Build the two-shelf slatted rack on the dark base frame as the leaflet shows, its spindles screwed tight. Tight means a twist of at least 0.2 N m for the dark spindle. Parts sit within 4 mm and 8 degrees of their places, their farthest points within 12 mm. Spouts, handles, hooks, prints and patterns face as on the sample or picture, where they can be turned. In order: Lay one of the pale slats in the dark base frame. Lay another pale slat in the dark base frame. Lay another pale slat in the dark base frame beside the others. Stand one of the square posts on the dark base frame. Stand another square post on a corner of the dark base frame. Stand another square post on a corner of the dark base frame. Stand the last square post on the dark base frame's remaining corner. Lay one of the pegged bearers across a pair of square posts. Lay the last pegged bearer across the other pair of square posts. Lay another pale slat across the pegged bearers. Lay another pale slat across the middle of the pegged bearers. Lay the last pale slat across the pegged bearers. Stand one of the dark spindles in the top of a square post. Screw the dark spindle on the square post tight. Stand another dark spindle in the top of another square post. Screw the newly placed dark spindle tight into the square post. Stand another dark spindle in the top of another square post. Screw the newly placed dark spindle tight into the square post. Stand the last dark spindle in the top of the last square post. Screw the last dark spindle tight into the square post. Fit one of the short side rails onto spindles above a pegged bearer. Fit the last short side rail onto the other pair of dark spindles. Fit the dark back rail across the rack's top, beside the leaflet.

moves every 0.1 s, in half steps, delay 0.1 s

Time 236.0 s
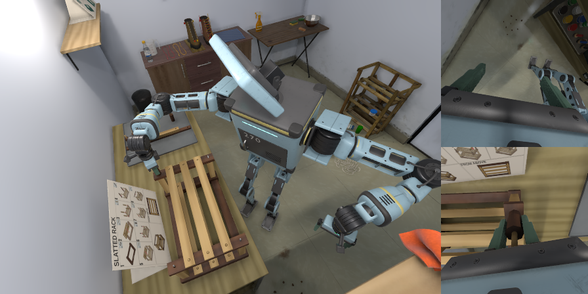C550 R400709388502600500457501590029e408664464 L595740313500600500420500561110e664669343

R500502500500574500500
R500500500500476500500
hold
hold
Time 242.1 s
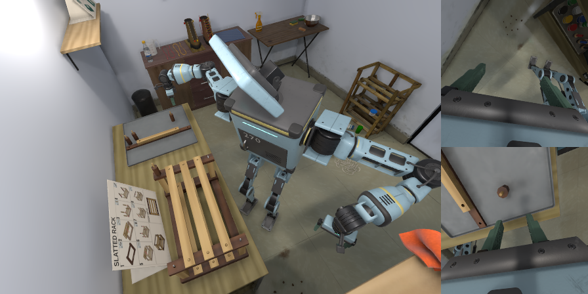C550 R391733556500600500474500597046e466668541 L595740313500600500420500561110e664670344

B487492516
B480487525
B473482533
B467478541
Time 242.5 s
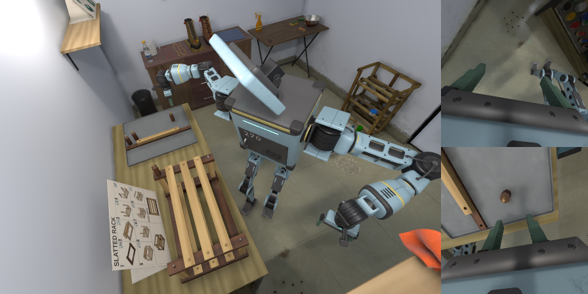C550 R386732554500600500470499595046e462668544 L600740321500600501418500557110e668669355

B461474548
B456471555
B452467560
B449465565
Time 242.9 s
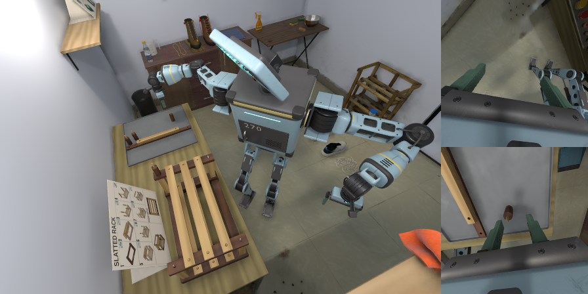C550 R368732549500600500454500589046e442668552 L618740354500600500410500543110e680670405

B447462569
B445461571
B443460573
B442459574
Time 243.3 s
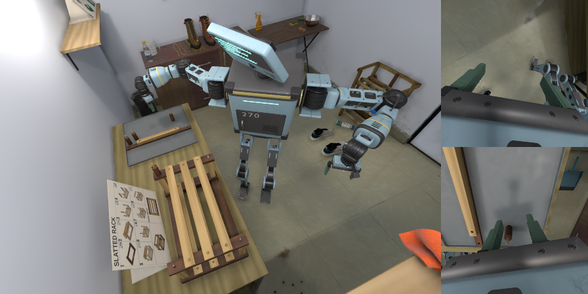C550 R350732540500600500439500579046e425668555 L631740393500600500403500526110e683670448

B442459574
B443460572
B445461570
B448463566
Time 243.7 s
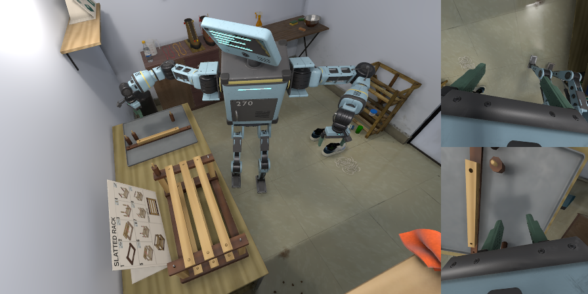C550 R328733522500600500421500562046e394668555 L636740450500600500400500501110e672670523

B451466563
B455469558
B460473551
B465477544
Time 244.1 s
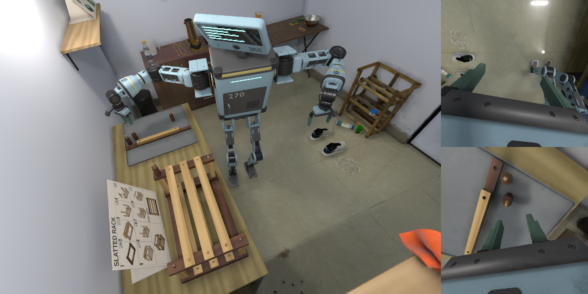C550 R315733506500600500411500546046e374668550 L631739492500600500402500482110e654670568

B471481537
B477485529
B483489521
B490494512
